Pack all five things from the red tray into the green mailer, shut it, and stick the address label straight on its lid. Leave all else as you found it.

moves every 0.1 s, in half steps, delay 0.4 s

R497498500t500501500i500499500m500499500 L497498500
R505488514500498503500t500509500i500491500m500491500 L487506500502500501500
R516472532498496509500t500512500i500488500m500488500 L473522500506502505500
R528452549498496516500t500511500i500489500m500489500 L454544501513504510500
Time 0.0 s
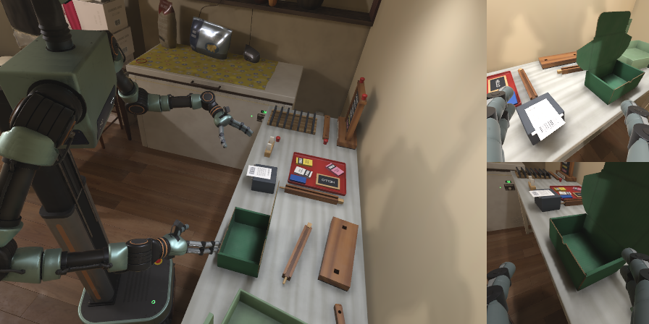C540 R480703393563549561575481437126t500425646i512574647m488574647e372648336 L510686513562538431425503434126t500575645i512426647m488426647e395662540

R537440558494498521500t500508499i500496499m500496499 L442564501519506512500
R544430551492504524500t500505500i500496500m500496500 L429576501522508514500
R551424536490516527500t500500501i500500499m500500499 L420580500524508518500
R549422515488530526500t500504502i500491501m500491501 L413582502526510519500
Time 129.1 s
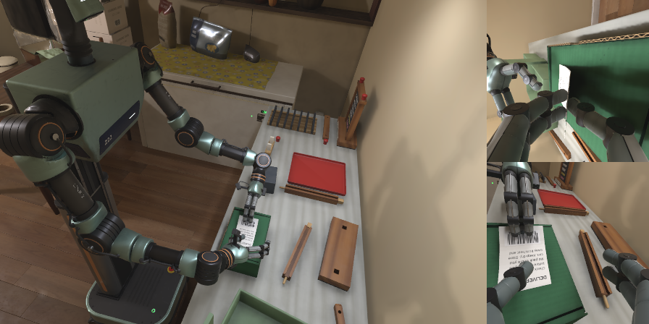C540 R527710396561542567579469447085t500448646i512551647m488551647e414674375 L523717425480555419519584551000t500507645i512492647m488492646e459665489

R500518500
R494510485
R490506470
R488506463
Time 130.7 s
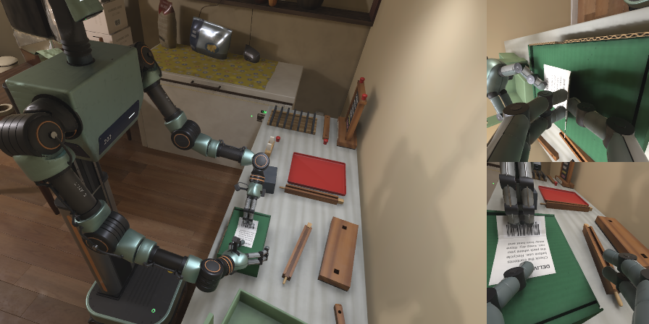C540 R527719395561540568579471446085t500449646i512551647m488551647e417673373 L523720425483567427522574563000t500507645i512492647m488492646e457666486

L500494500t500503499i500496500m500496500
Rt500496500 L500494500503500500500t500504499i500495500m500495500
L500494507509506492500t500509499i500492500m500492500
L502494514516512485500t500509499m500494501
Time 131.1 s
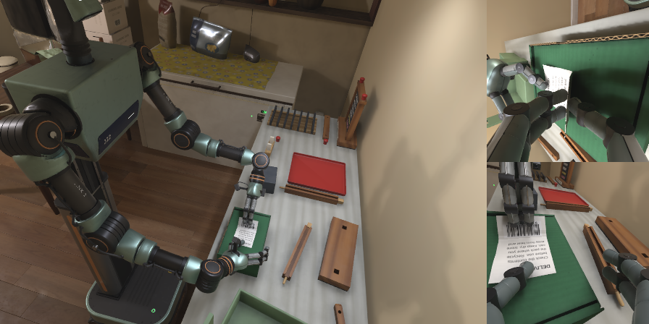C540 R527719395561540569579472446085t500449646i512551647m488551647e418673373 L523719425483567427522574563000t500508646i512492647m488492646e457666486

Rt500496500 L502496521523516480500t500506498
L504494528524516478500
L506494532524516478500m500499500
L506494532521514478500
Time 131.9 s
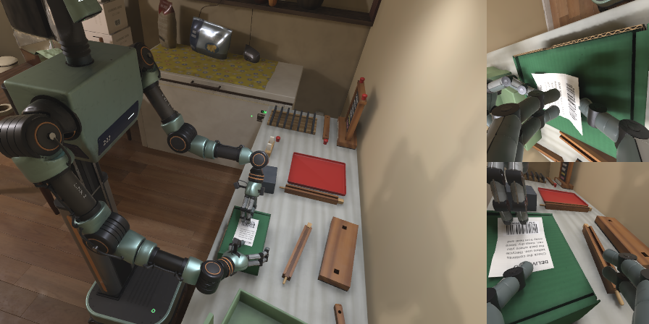C540 R527719395561539569579472445086t500448646i512551647m488551647e418673373 L523719428487581442542557570022t500521645i512482647m488483647e454667483

Rt500494500 Lt500498501
hold
hold
L501500496
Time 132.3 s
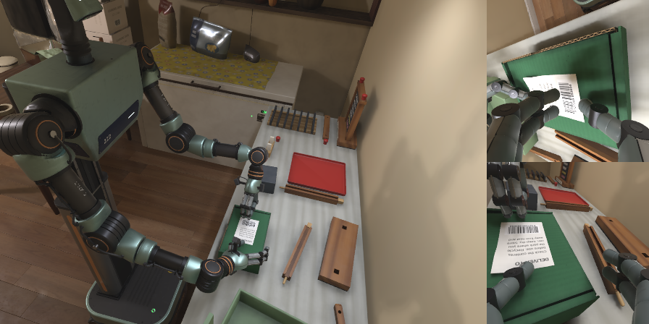C540 R527719395561540568579472446085t500449645i512551647m488551647e418673373 L524718432490585448547550572022t500521645i512482647m488482647e453667482

Rt500495501 L500502493
hold
Rt500494501
hold
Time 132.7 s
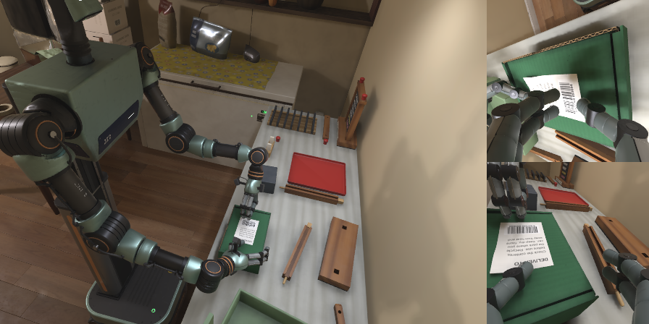C540 R527719395561540568579472446085t500448645i512551647m488551647e418673373 L524718431490585448547550572020t500519646i512482647m488482647e453667482

hold
L504490505488492509500
Rt500494499 L504482508478484519500
L506478509475480524500
L505478504475480524500
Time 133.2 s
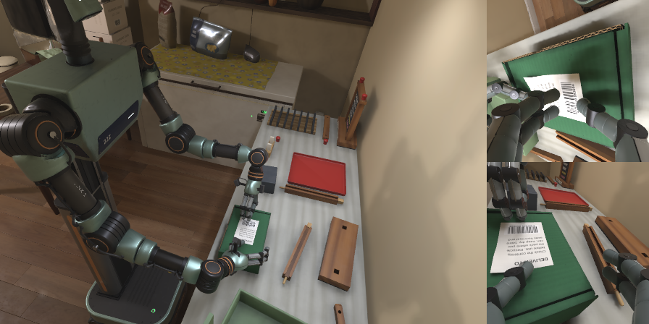C540 R527719395561540569579472446085t500448646i512551647m488551647e418673373 L524718431490585448547550572020t500519646i512482647m488482647e453667481

L498486483479482522500
L490496457485488516500
R492518494t500494499 L486506439491494508500
R492514494 L487514438
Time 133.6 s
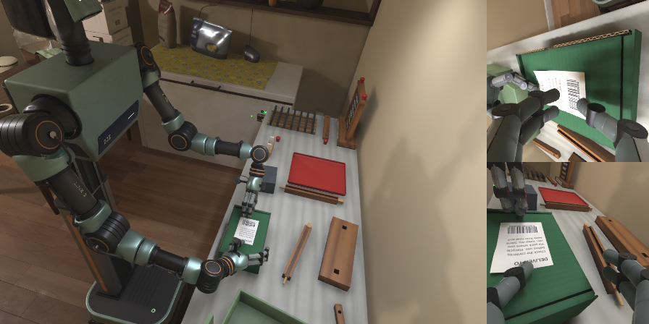C540 R527719395561540569579472446086t500448646i512551647m488551647e418673373 L524715432487577437535563569020t500519646i512482647m488482647e455667487

L491524453
L495528476
L499526502
L502518517
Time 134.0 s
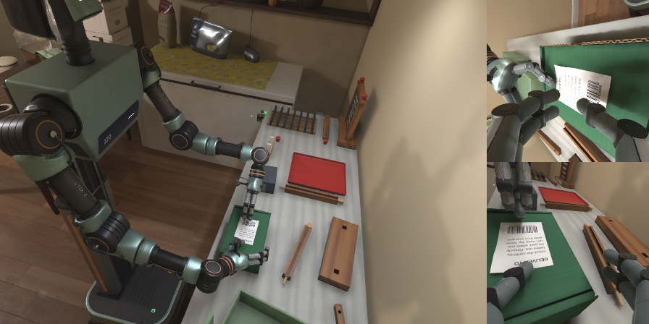C540 R527719395561540568579472446086t500448646i512551647m488551647e418673373 L523714425484567427520574564020t500519646i512482647m488482647e455667486

L507508533
L509504542
Rt500495500 L502502544t500505501
L491502538t500506502
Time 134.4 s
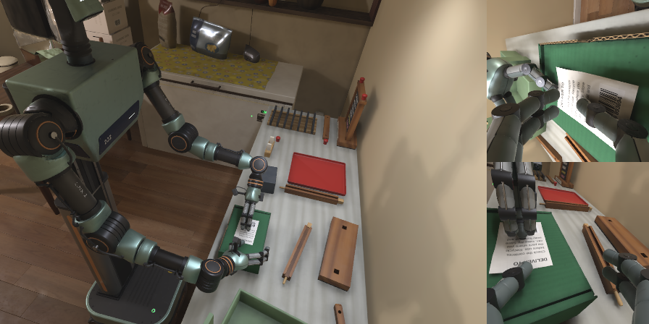C540 R528719395561540568579471446086t500447645i512551647m488551647e417673373 L522719419484567427520574564019t500519645i512482647m488482647e455666482

L473504530
L465504516t500507502
L489502504t500508502
L521500496t500508502
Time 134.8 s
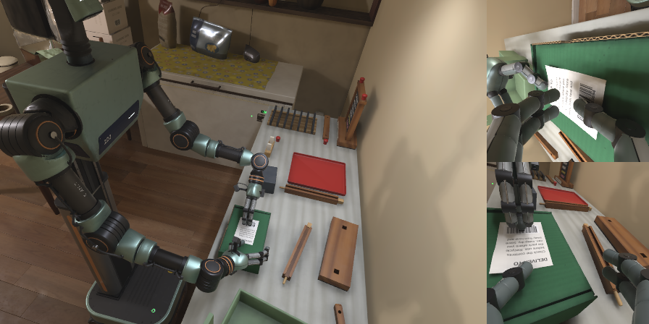C540 R527719395561540568579471446086t500448645i512551647m488551647e417673373 L523720426485567427521574564016t500515644i512482647m488482647e456667487

L543500490
L551502489t500507502
L551502489
R496514495 L546502489t500508503
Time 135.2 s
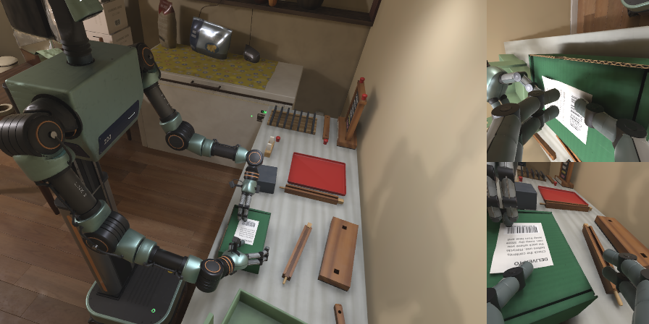C540 R527719395561540568579471446085t500448646i512551647m488551647e417673373 L519720430485567427521574564018t500517645i512482647m488482647e451670490

R511510498494498498500 L528502493
R528506503494496498500t500494499
R538506509 L503506500t500508502
R535508514t500501500
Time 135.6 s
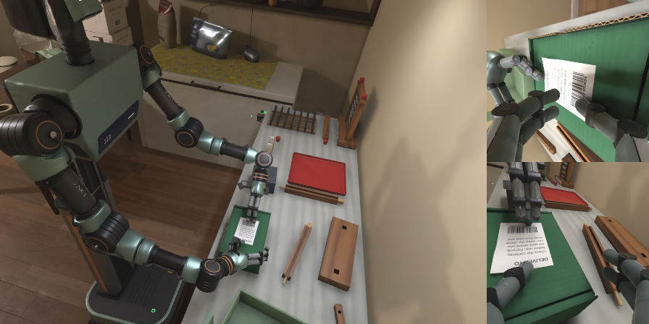C540 R527719395561540568579471446085t500448646i512551647m488551647e417673373 L528719428484566427520575563018t500518645i512482647m488482647e462663487

R503508512495500496500t500503501
R472510511t500505501
R453510512t500504501 Lt500509503
R446510512
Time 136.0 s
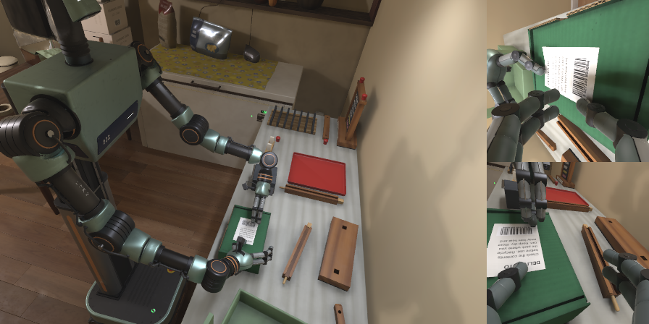C540 R532719395560541569580471448093t500441644i512551647m488551647e424671373 L532719427485567427520574564019t500519646i512482647m488482647e467659486

R446508512 Lt500510503
R452508511t500495500
R470508507t500494500
Rt500493500 Lt500510502
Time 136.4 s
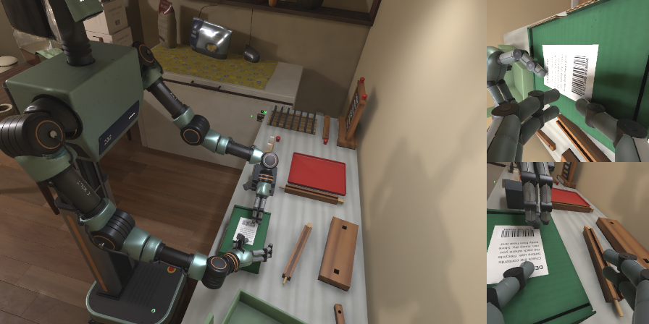C540 R529719398560541569580469448083t500450645i512551647m488551647e420672375 L532719426484567427520574564018t500518645i512482647m488482647e466659486

Rt500492500
Rt500492500
R493504500t500491500 L498502503t500515502i500496500m500496500
R494484498t500491499 L498482506t500525501i500487500m500488500
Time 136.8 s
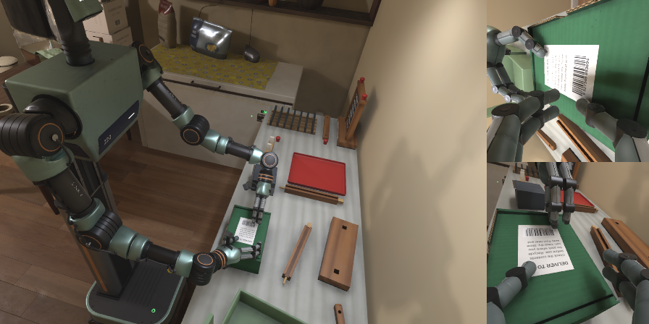C540 R521719400561541568580469448082t500452646i512551647m488551647e410676377 L532719426485567427521574564019t500518645i512482647m488482647e467659486

R495458494t500491499 L496460515t500530500i500485500m500485500
R499426484t500499499 L489440537t500526499
R500406473t500504500 L483426560t500510499
R502396464t500505500 L479420574t500493500
R503400462 L479426574t500487500
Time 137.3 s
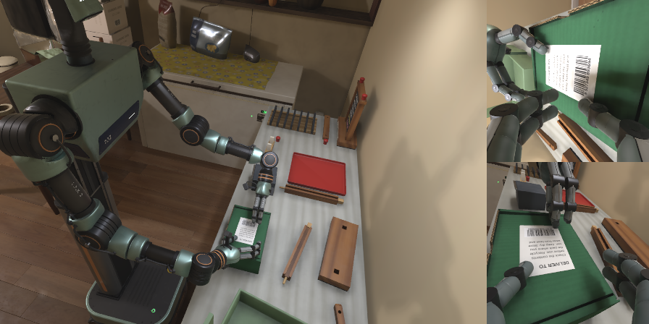C540 R520718400560541568580469448088t500446646i512551647m488551647e409676377 L532718426485567427520574564030t500525646i512479647m488479647e466660487

R504414468t500502500 L483438562t500488500
R502438477 L488456546
R502466487 L494476525
hold
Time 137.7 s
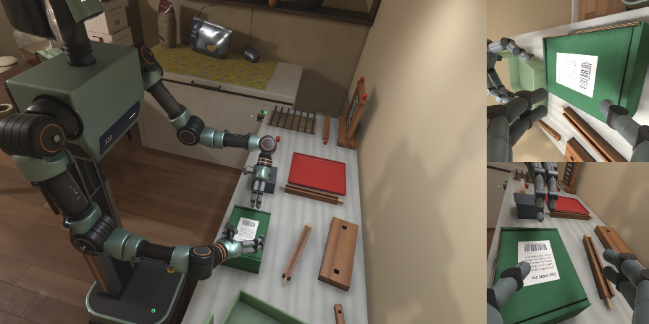C540 R521701395560542568580468449088t500446645i512551647m488551647e408676373 L530704437485567427520574564062t500546645i512467647m488467647e460665494

hold
L497498500
hold
L497498500
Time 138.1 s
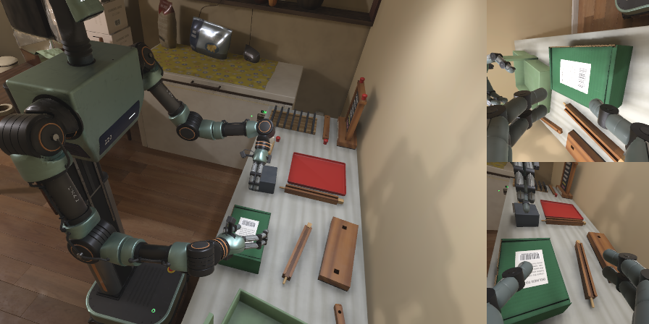C540 R522688389560542568580468449086t500448645i512551647m488551647e410675367 L528694447485567427520574564051t500535645i512467647m488467647e459666503

L496498502
R497500500 L498496503
hold
hold
R497498500
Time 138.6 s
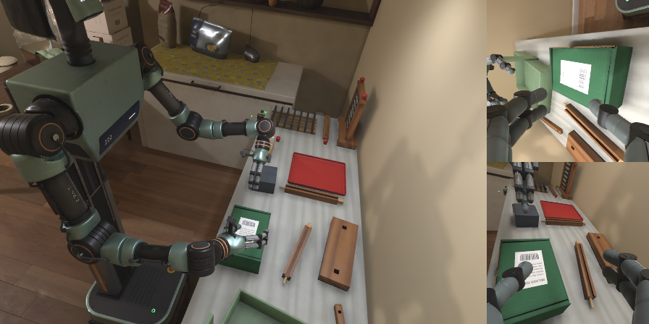C540 R522687389560542568580468449086t500448645i512551647m488551647e410674367 L528694447485567427520574564051t500534645i512467647m488467647e459666503

hold
hold
hold
hold
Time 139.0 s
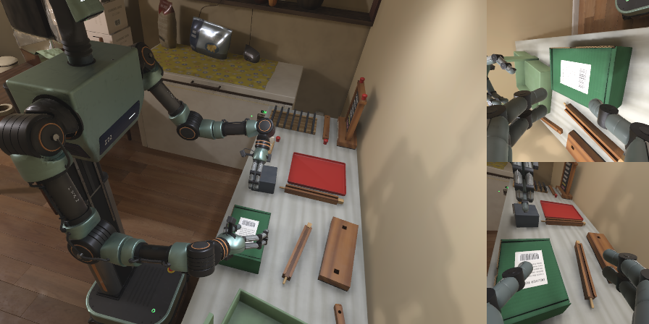C540 R522688389560542568580468449086t500448645i512551647m488551647e409675367 L528694448484567427520574564051t500534645i512467647m488467647e459666503

hold
hold
hold
hold
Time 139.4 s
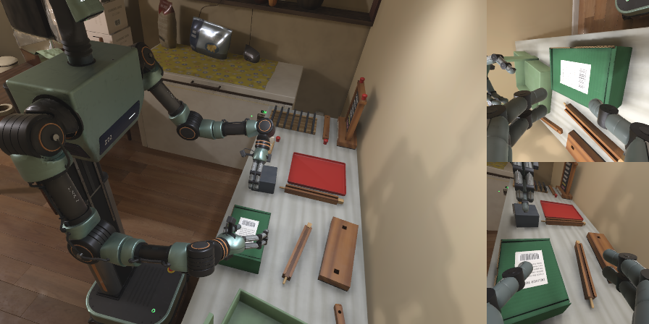C540 R522688389560542568580468449086t500448645i512551647m488551647e409675367 L528694448485567427520574564051t500534645i512467647m488467647e459666503

hold
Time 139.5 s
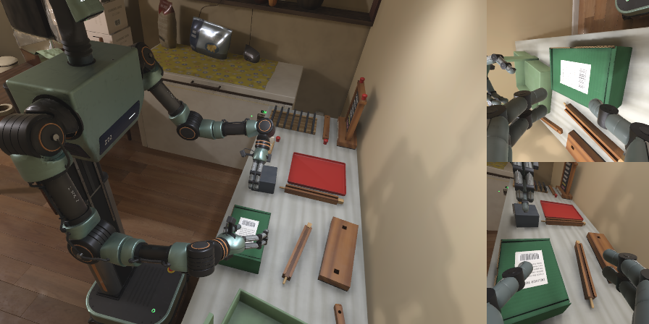C540 R522688389560542568580468449086t500448645i512551647m488551647e409675367 L528694448485567427520574564051t500534645i512467647m488467647e459666503

hold
hold
hold
hold
hold
hold
hold
hold
hold
hold
hold
hold
hold
hold
hold
hold
hold
hold
hold
hold
hold
hold
hold
hold
hold
hold
hold
hold
hold
hold
hold
hold
hold
hold
hold
hold
hold
hold
hold
hold
hold
hold
hold
hold
hold
hold
hold
hold
L497498500
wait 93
done
